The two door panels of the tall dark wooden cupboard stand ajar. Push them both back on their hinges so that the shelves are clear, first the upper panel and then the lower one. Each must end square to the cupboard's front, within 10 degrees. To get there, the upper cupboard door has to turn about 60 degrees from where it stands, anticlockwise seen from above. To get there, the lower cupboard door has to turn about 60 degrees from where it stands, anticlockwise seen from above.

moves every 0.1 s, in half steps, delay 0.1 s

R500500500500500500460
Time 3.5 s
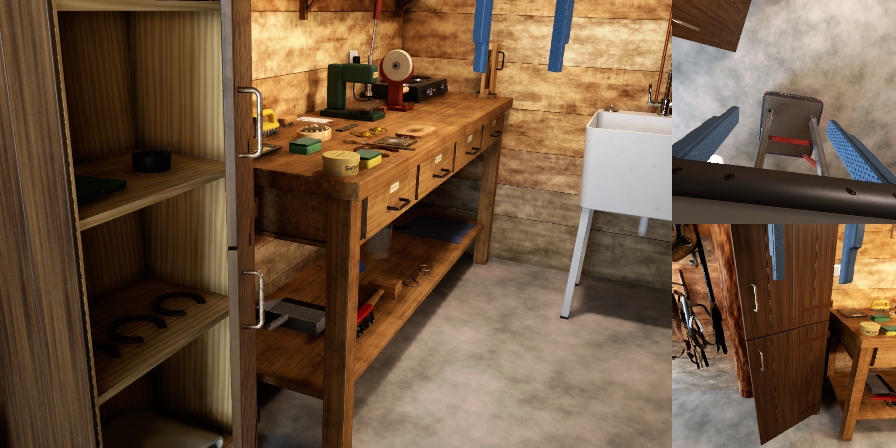C518 R571521517500600500595500532128e625414434

R492502498500500500460
R475506494500500500460
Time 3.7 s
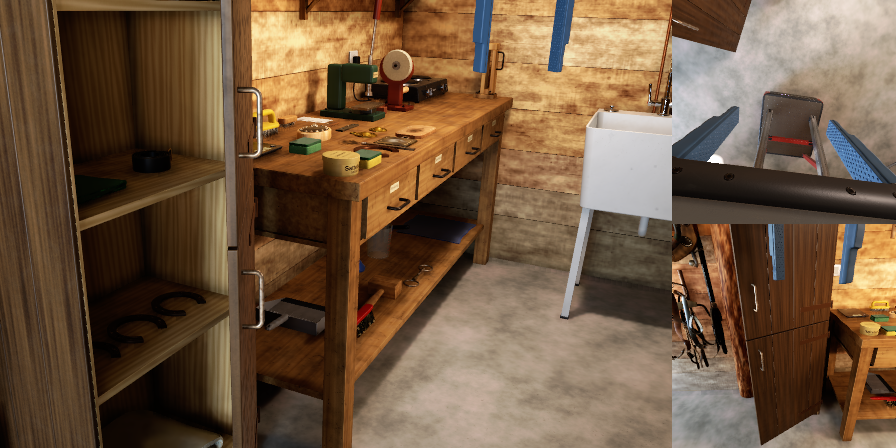C518 R571521517500600500595500532128e625414434

R454514490503500501500
R438520486504502500500
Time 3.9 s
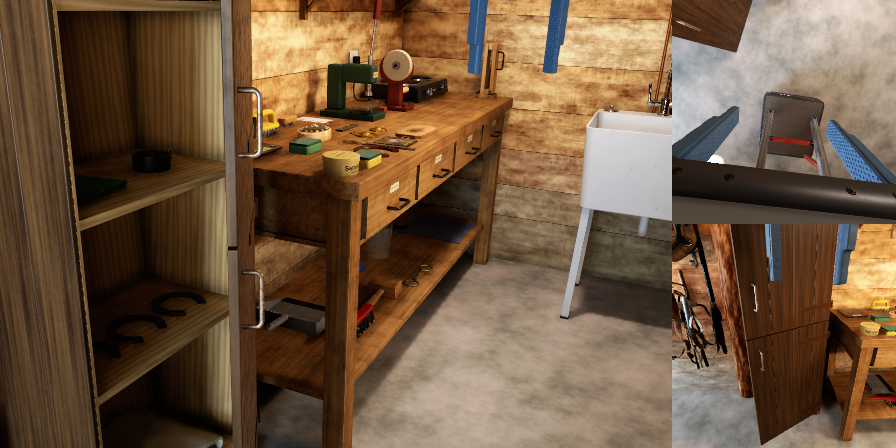C518 R567522517500600500595500532120e624414435

R419524482507502500460
R403528479511504503460
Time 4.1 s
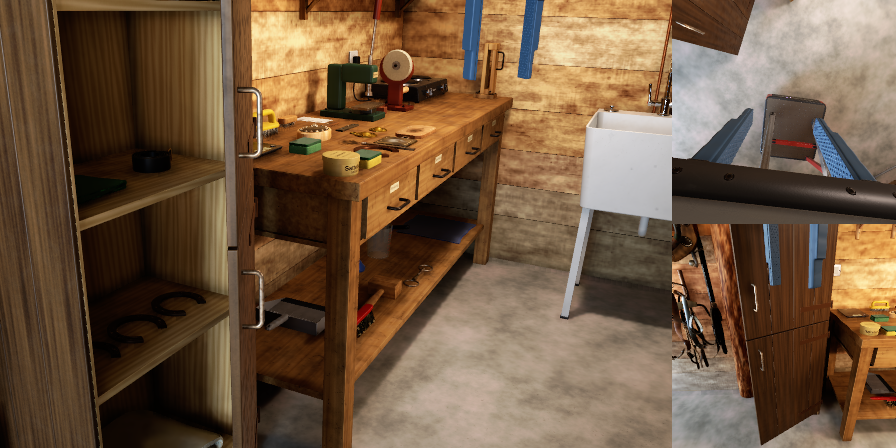C518 R560524515501600502595499531088e622414436

R396532475514506503460
R394530476516506504460
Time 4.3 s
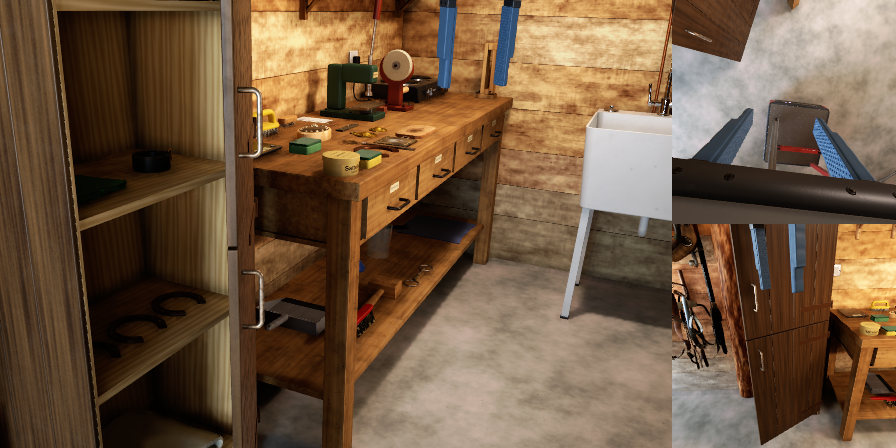C518 R549527513500600506595498530088e618415438

R392530477519506505460
R394530476522508505460
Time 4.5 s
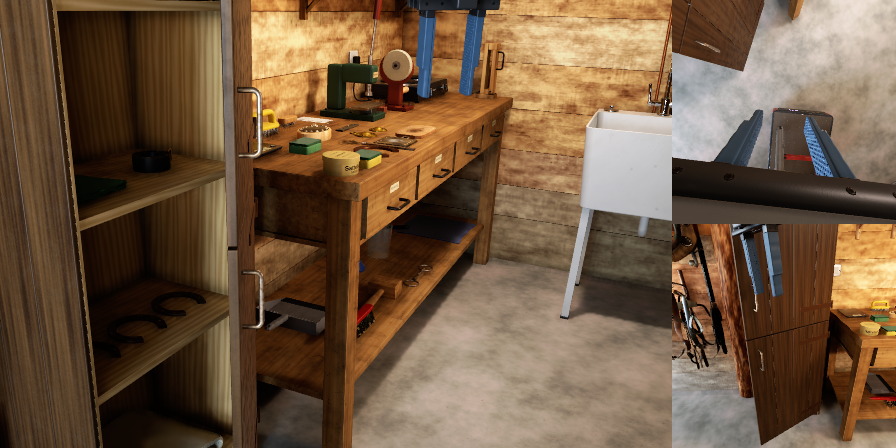C518 R541530511500599511596497528061e613416438

R394530476526510505460
R395530477529510506460
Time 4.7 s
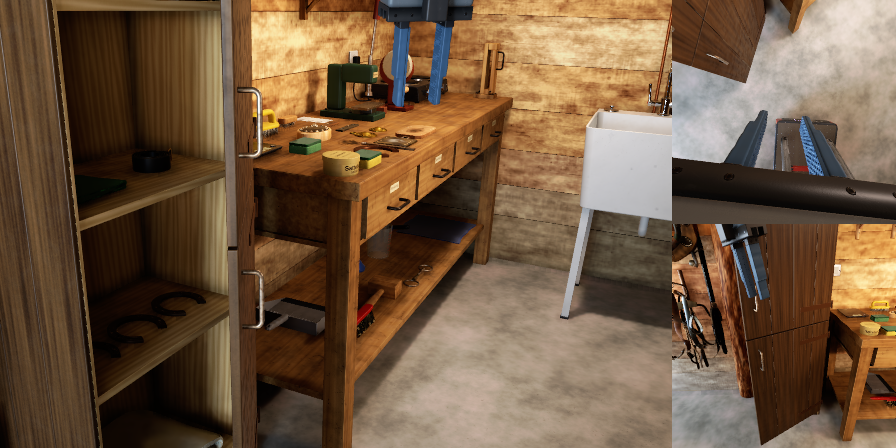C518 R530533508499598519597496525048e608417439

R395528477531512505471
R395528477534512505500
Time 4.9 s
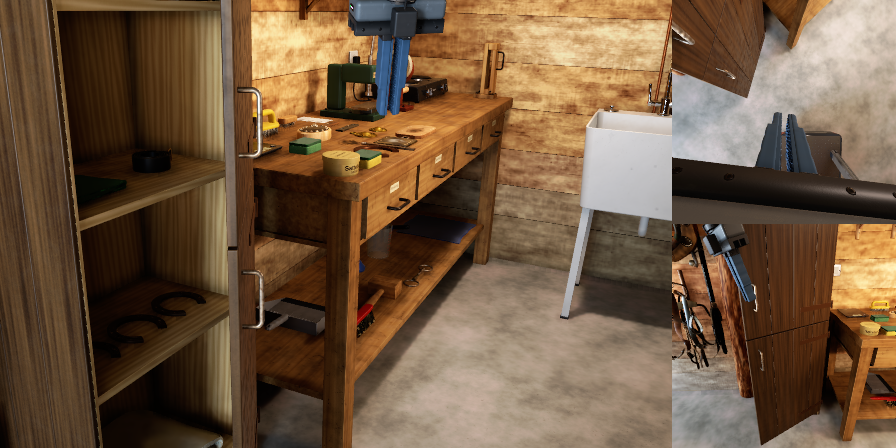C518 R516537505499595532598494519006e601419439

R395528477535512507500
R398526478536514506500
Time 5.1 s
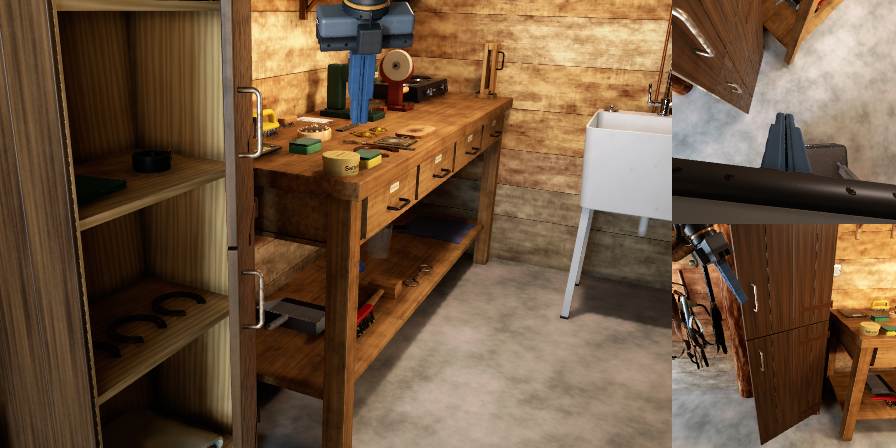C518 R505540502500590543599493514000e593423438

R399524480536514506500
R401524480536514506500
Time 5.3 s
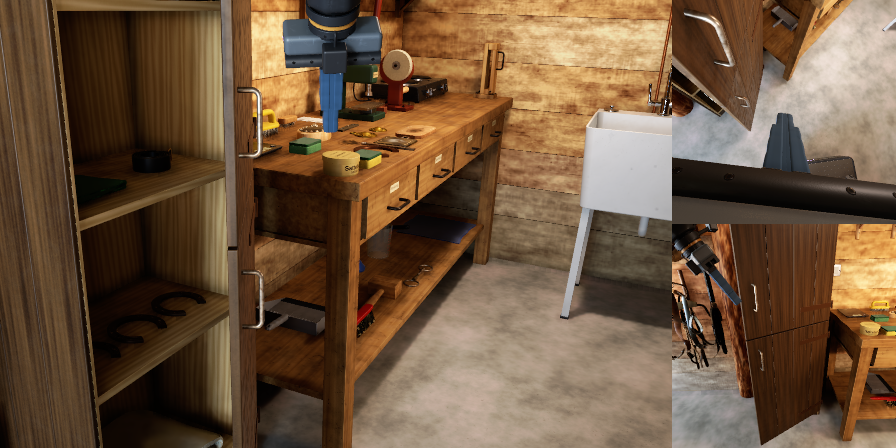C518 R497542501501585552599493510000e583427436

R401522483536512506500
R398524482536512506500
